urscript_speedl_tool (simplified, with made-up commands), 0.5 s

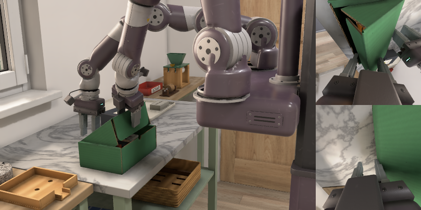R -243 423 1229, -6 100 1, 91 6 -41, 36. L -104 355 1181, -5 85 53, -70 -41 58, 58. Base. Camera 503, -1 26 97, 100 2 0

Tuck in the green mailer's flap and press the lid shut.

right: speedl(in_tool([0.000, 0.000, 0.000, 0.00, 0.00, 0.00]), a=5)
right: rq_move(157)
left: speedl(in_tool([0.010, -0.034, 0.036, 0.01, 0.00, 0.00]), a=5)
left: rq_move(90)
set_base([0.000, 0.000, 0.000])
